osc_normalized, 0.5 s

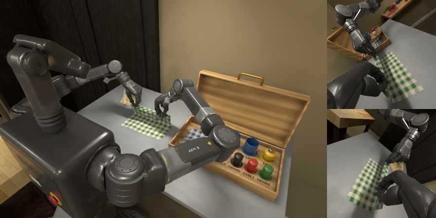R 484 -33 109, 0 0 -100, 4 100 0, 0, tips 16 43 123, 24 57 125, 6 54 126, -10 43 56, -22 42 51. L 481 148 109, 0 0 -100, -8 100 0, 0, tips 17 -41 124, 23 -58 125, 7 -50 127, -10 -43 56, -22 -42 51. Base. Camera -138 -441 724, 66 43 -62, 53 -85 -1

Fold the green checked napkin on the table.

[-0.227, 0.007, -0.177, 0.001, -0.005, 0.074, 1.00, 0.000, 0.000, 0.000, 0.000, 0.000, 0.000, 0.000, 0.000, 0.000, 0.000, 0.000, 0.000, 0.000, 0.000, 0.000, -0.272, 0.000, -0.157, 0.006, 0.001, 0.066, 1.00, 0.000, 0.000, 0.000, 0.000, 0.000, 0.000, 0.000, 0.000, 0.000, 0.000, 0.000, 0.000, 0.000, 0.000, 0.000, 0.000, 0.000, 0.000]
